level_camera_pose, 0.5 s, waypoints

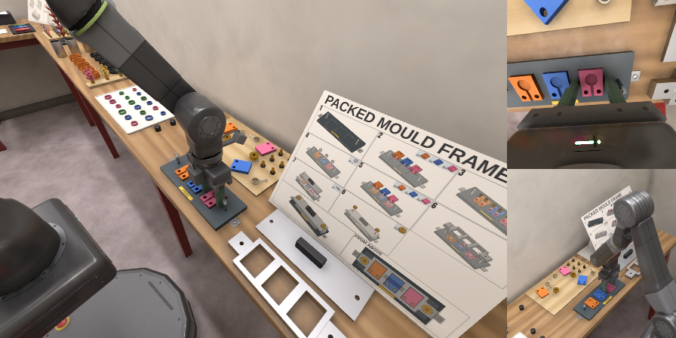R -94 455 373, 0 100 0, 68 0 -74, 51. Camera 482, 1 69 72, 100 -2 0
R477614343500600500568500426051

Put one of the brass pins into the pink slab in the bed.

R479607345
